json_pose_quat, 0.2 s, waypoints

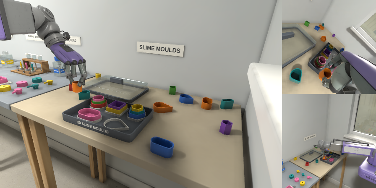R 581 160 100, -1 1 -100, 11 -99 -1, 27, tips 15 26 122, 23 68 123, 6 68 123, -8 29 70, -17 31 62. Base. Camera 183 -323 293, 82 44 -37, 49 -87 3
{"arm": {"position": [0.581, 0.160, 0.100], "rotation": [0.004, -0.999, -0.054, 0.004], "gripper": 0.027, "thumb": [0.015, 0.026, 0.122], "index": [0.023, 0.068, 0.123], "middle": [0.006, 0.068, 0.123], "ring": [-0.008, 0.029, 0.070], "little": [-0.017, 0.031, 0.062]}, "base": [0.000, 0.000, 0.000]}

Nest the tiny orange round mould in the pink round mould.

{"arm": {"position": [0.606, 0.116, 0.100], "rotation": [-0.001, -0.999, -0.054, -0.002], "gripper": 0.013, "thumb": [0.016, 0.034, 0.120], "index": [0.023, 0.064, 0.122], "middle": [0.006, 0.065, 0.122], "ring": [-0.008, 0.029, 0.066], "little": [-0.016, 0.031, 0.061]}}
